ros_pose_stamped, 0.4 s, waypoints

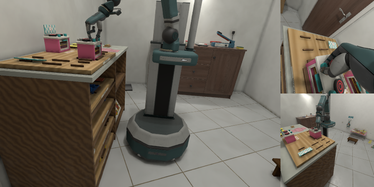R 357 -431 936, -6 -7 -100, 64 -77 2, 5, tips 16 32 124, 16 60 125, 7 45 62. Base. Camera 1242 -95 1012, -92 -6 -39, -10 99 6
pose: {position: {x: 0.3565, y: -0.4312, z: 0.9359}, orientation: {x: 0.939, y: 0.342, z: -0.039, w: 0.025}}
gripper: {position: 0.0053}
thumb: {thumb_x: 0.0158, thumb_y: 0.0324, thumb_z: 0.1240}
index: {index_x: 0.0155, index_y: 0.0601, index_z: 0.1252}
middle: {middle_x: 0.0068, middle_y: 0.0452, middle_z: 0.0625}
base: {forward: 0.0000, left: 0.0000, turn_left: 0.000}

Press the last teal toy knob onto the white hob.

pose: {position: {x: 0.3564, y: -0.4309, z: 0.9282}, orientation: {x: 0.939, y: 0.342, z: -0.039, w: 0.024}}
gripper: {position: 0.0000}
thumb: {thumb_x: 0.0181, thumb_y: 0.0510, thumb_z: 0.1179}
index: {index_x: 0.0185, index_y: 0.0422, index_z: 0.1182}
middle: {middle_x: 0.0068, middle_y: 0.0453, middle_z: 0.0624}
base: {forward: -0.0001, left: 0.0000, turn_left: 0.000}
